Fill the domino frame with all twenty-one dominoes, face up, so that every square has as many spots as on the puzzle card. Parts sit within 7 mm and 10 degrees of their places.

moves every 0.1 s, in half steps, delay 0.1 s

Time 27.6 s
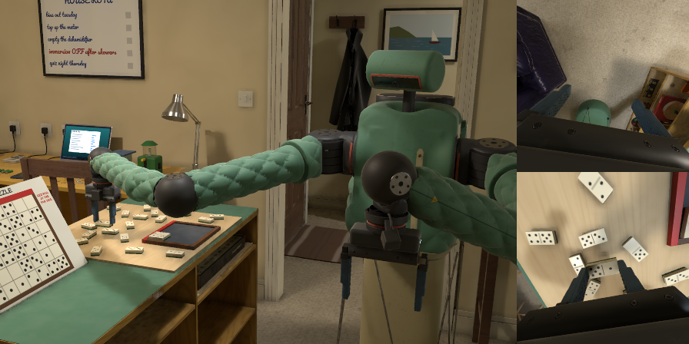C512 R374644692499600500599501487053e451592591 L551603463500600500407500536110e661598499

R621498485502408498500
R621498485502408498500
R621500485500410498500
R625504484500406498500e566540445
R621506483500410498500e567548451
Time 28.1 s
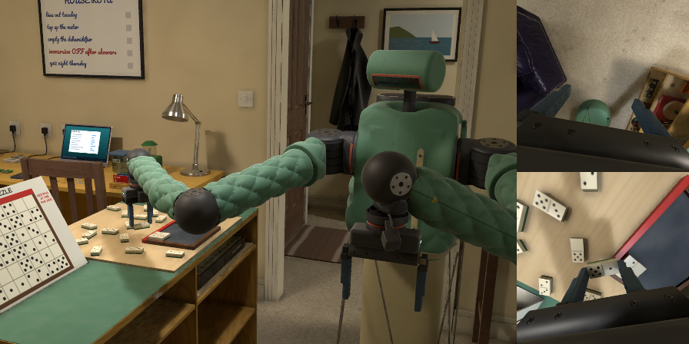C512 R406644687499600500574501567053e466599577 L551603463501600500407500536110e661598499

R597508487500428498500
R566510494500450498500
R536512498500472498500
R512510500
R504506501
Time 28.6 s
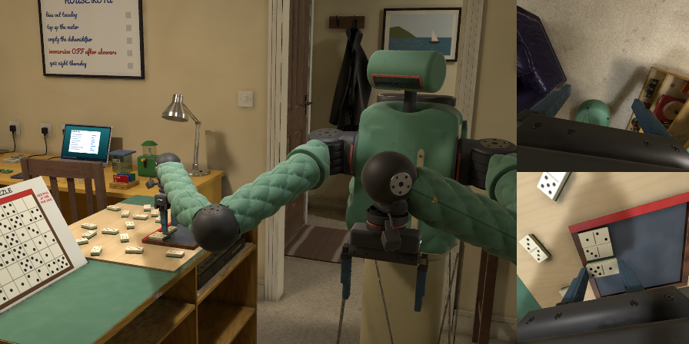C512 R425647685500600500533500594053e474605572 L551603463500600500407500536110e661598499

R502502502
hold
hold
hold
R504504499
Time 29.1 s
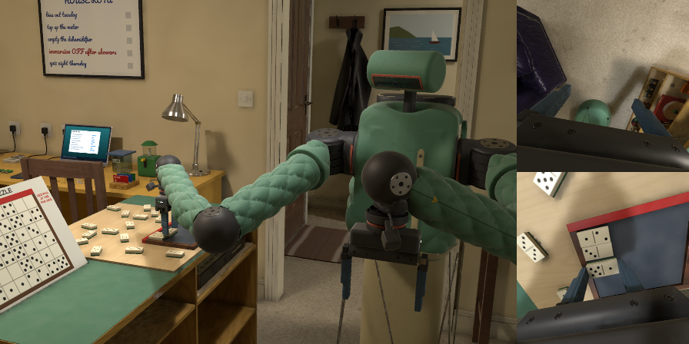C512 R425648685500600500533500594053e474606572 L551603463500600500407500536110e661598499

R506512499500498500500
R500514500
R494512501
R494510501
R498506500500500500514
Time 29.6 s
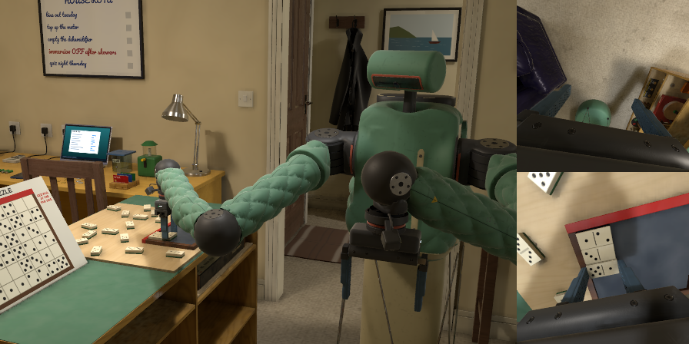C512 R424652684500600500533500595053e475608572 L551603463500600500407500536110e661598499

R500500500500500500507
hold
hold
hold
hold
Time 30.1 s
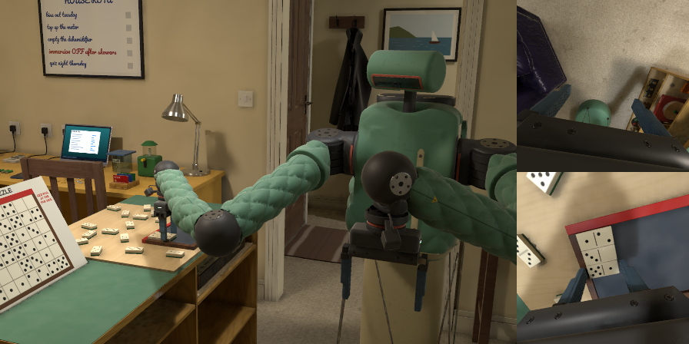C512 R424653684500600500533500595060e475608572 L551603463500600500407500536110e661598499

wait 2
R503482504
R503468508500502502479
R504466526500504502500
R504470550500508500500
R505480584500514500500
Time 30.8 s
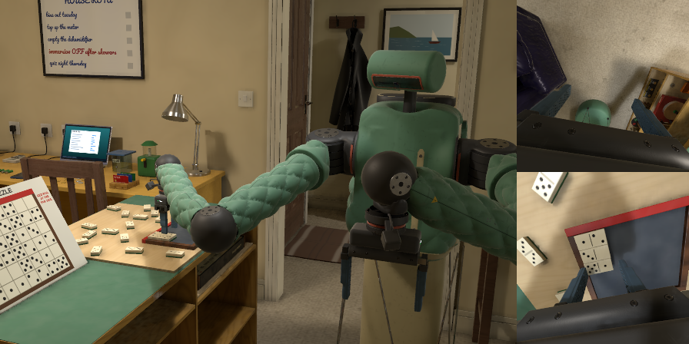C512 R424647690500600500536500593039e469605576 L551603463500600500407500536110e661598499

R505490613500520500500e425508577
R507494633500522500500e415510592
R508496639500522500500e415504602
R510496638500524500500e421502605
R510496638500524500500e428502610
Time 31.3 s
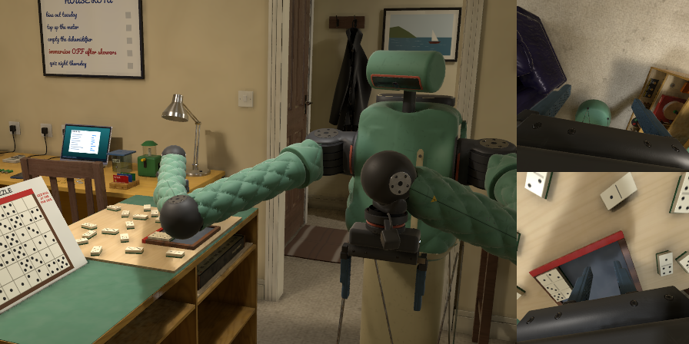C512 R425646724500600500554500584039e445605603 L551603463500600500407500536110e661598499

R509498636500524500500e435500615
R509504634500522502500e444498610
R509510620502520502500e457498600
R506512600502516500500e470500580
R504512562502510500500e485502547
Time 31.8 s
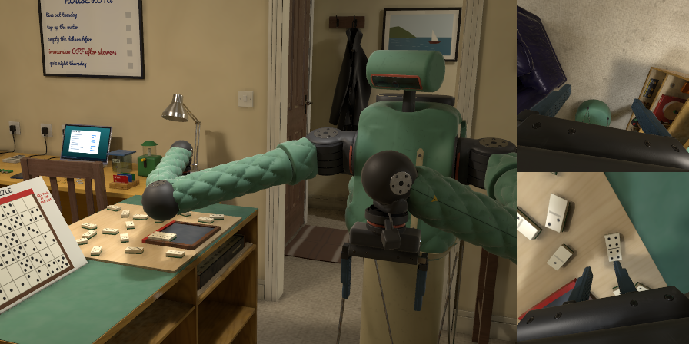C512 R426648758500600499569500572039e429604635 L551603463500600500407500536110e661598499

R505510530502506502500e497504517
R504508510
R502504502
hold
hold
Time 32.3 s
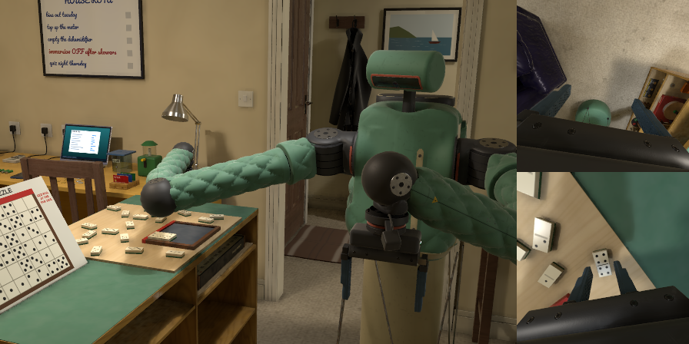C512 R426651762500600500571500570039e428604638 L551603463500600500407500536110e661598499

hold
hold
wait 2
R502508502
R500518502
R500518502
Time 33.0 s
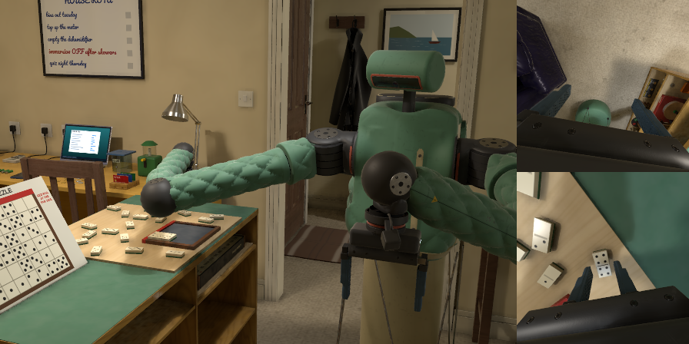C512 R426653762500600500571500570039e428604638 L551603463500600500407500536110e661598499

R502510502
hold
hold
R502498500498500500481
hold
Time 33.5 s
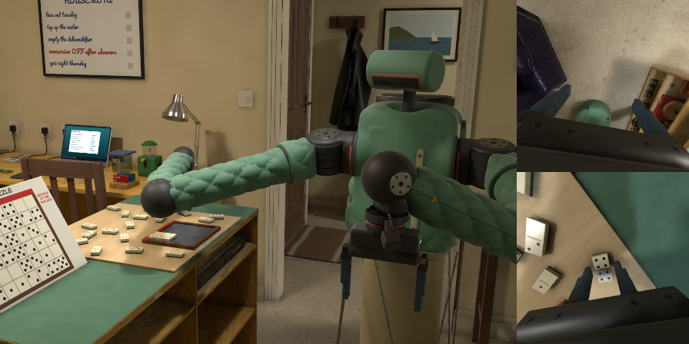C512 R426655762500600500571500570039e428604638 L551603463500600500407500536110e661598499

R502498502500500500500
hold
hold
hold
R502476500500500500492
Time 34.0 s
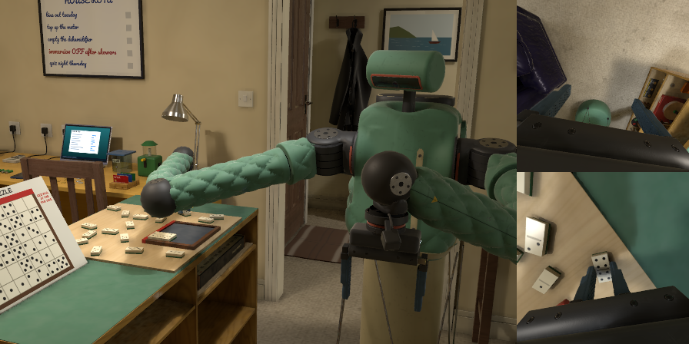C512 R426655762500600500571500570026e428604638 L551603463500600500407500536110e661598499

R503454495
R504448477500496500500
R505458455500492500500e520508444
R508470420500488500500e535514414
R510484393498484500500e549514385
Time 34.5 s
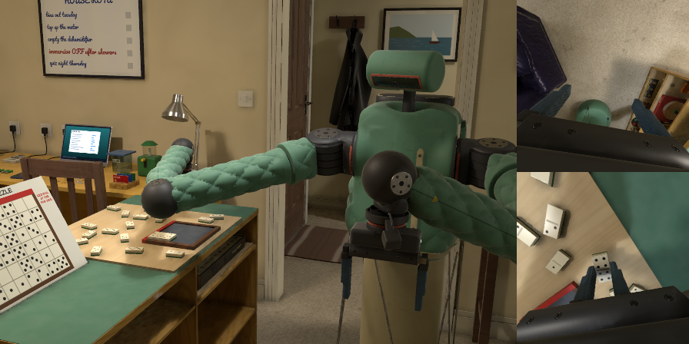C512 R427645751500600500567500574026e431604628 L551603463501600500407500536110e661598499

R511492377498480500500e563514371
R512496371500478500500
R514498370500480498500
R512498369498480498500
R511498367498478500500e603504372
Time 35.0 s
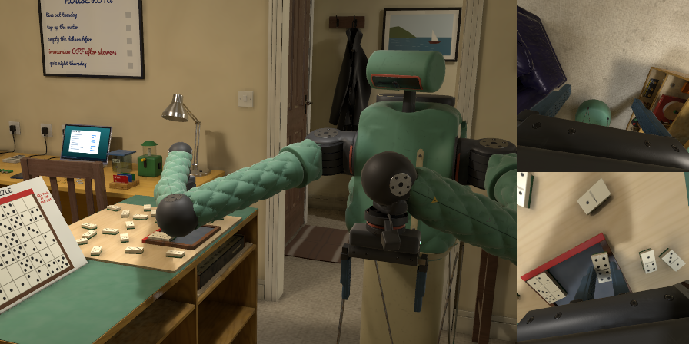C512 R430644716500600500552500586026e451605595 L551603463501600500407500536110e661598499

R512498371498480500500e611508379
R512500373500480500500
R511504377500480500500
R509506403498484500500
R508510432498490498500
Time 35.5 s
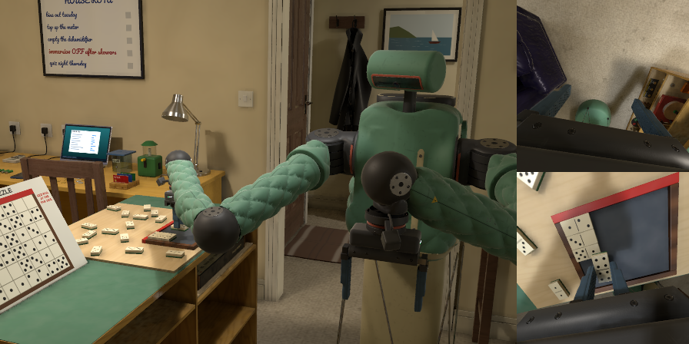C512 R433645683499600501535500594026e478605569 L551603463500600500407500536110e661598499

R505512465
R502510488500498500500
R500506500
hold
R502498502
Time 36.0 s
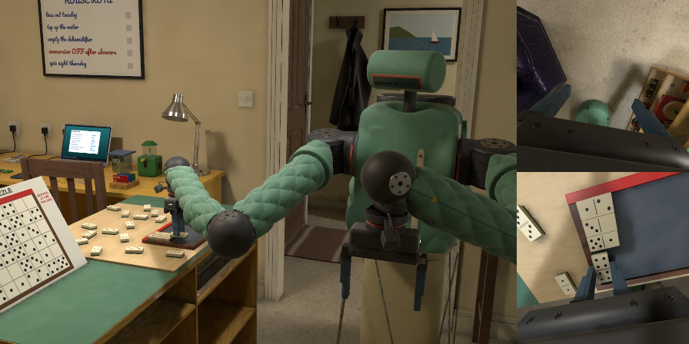C512 R433648678500600500533500594026e483606566 L551603463501600500407500536110e661598499

R502498502
hold
hold
R502504502
R504510501
R500514500
